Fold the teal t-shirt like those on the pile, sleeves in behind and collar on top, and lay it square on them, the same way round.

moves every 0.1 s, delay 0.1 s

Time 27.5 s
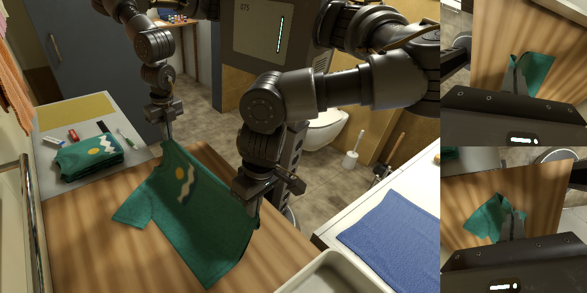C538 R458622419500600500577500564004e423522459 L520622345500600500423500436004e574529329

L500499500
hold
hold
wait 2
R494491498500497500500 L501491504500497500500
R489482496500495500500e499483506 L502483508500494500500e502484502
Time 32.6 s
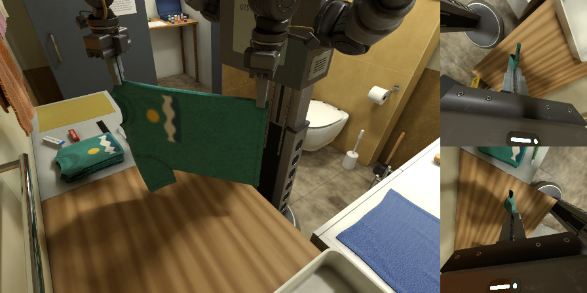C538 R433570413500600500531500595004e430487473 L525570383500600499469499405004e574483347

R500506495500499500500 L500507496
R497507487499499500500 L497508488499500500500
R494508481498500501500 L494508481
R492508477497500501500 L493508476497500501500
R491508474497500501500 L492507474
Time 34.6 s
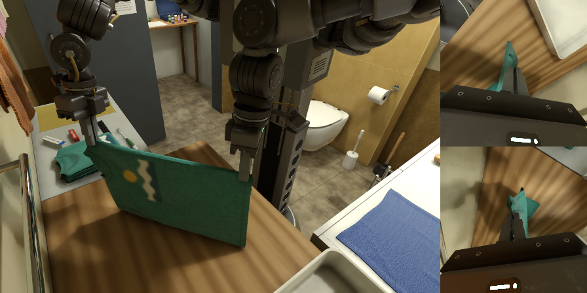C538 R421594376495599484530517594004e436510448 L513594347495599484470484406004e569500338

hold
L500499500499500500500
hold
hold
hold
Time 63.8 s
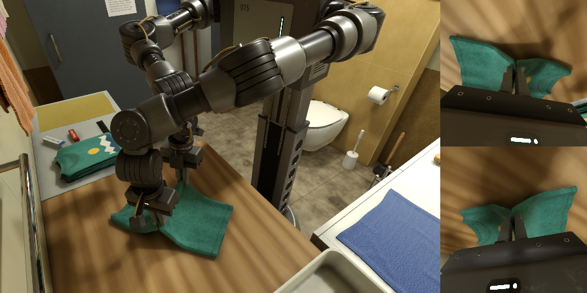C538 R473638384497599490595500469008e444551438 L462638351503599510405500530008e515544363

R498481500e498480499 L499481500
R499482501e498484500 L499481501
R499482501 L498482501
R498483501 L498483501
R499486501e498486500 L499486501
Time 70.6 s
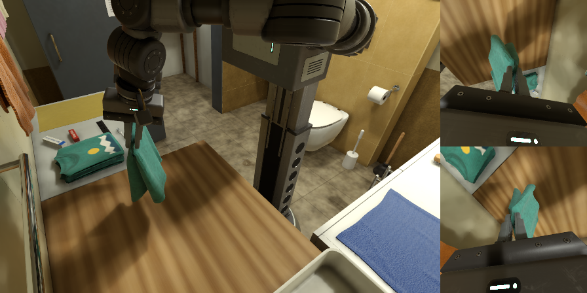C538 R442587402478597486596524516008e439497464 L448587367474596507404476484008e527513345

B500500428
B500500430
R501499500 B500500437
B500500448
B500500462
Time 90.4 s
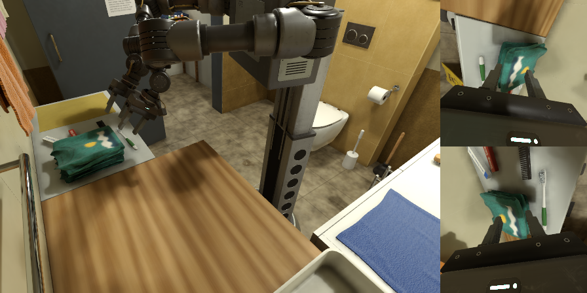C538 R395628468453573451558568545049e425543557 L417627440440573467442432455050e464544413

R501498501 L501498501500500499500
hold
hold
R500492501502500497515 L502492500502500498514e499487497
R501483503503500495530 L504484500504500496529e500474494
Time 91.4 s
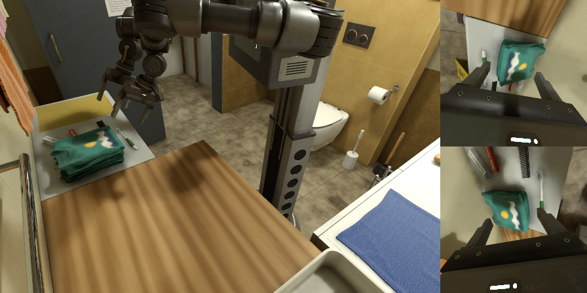C538 R396616470462582457565557550102e425531556 L419616440448582474435443449101e465526411

R499480502505500494500 L503480498505500494500
R499479502505500494500 L503480498505500494500
R499480502505500494500 L502480497505500494500
R498480502505500494500 L502480497505500494500
R498481502505500494500 L501480497505500494500
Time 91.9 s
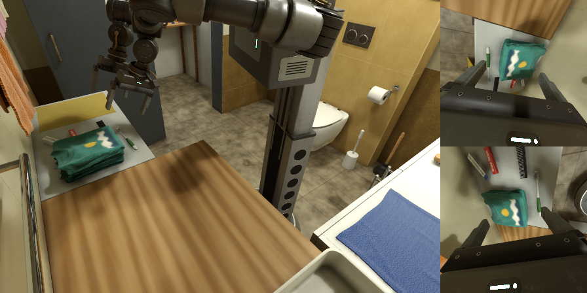C538 R395606471471588463570546554110e426521553 L420606439457588481430454445110e467516404

R497480502505500494500 L502481498504500494500
R498480501505500494500 L501481497504500494500
R497481502505500494500 L502481496505500494500
R497482502505500494500 L501481496505500494500e508482491
R497482501505500494500 L501481496505500494500e509478495
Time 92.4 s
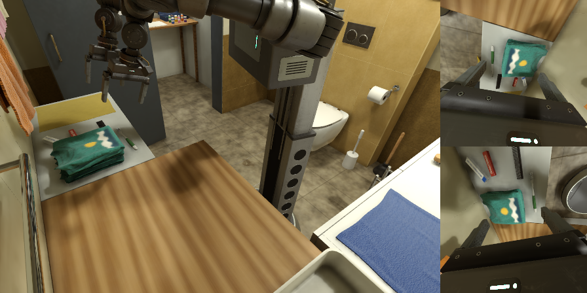C538 R394597473480594471575534558110e427513548 L421597438467594488426466442110e470510397

R497481501505500494500 L501481496505500494500e508481495
R497481502505500494500 L501481497505500494500
R497483501504500495500 L501483497504500494500
R498489500503500497500 L500489497503500496500
hold
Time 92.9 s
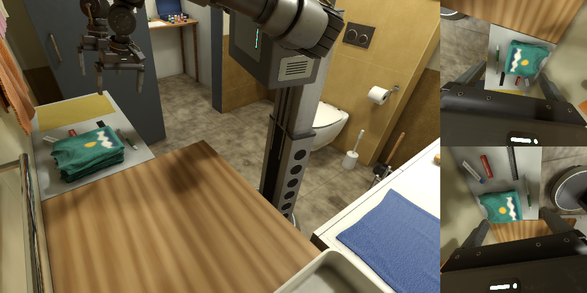C538 R392588473489597478577522560110e429507542 L421588436476597495423478440110e474502394

hold
hold
hold
hold
hold
hold
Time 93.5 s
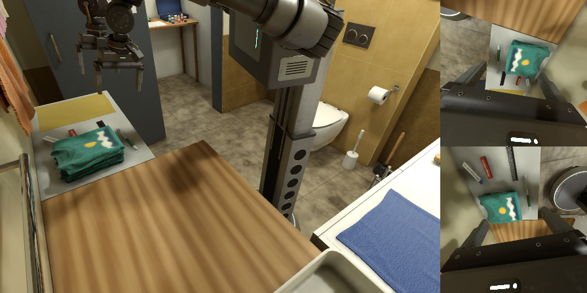C538 R392588473490597479577521560110e429506541 L421587436477597496423479440110e474501393

hold
hold
hold
hold
hold
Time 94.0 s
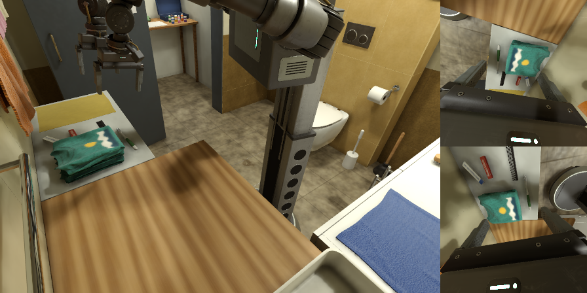C538 R392588473490597479577521560110e429506541 L421587436477597496423479440110e474501393

hold
hold
hold
hold
hold
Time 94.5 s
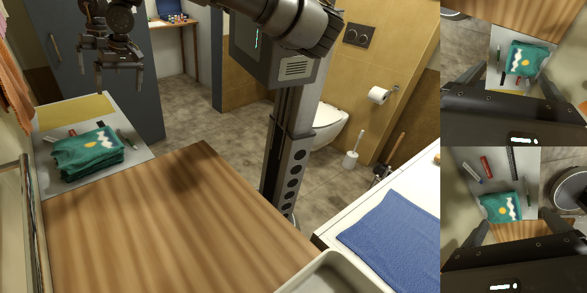C538 R392588473490597479577521560110e429506541 L421587436477597496423479440110e474501393

done
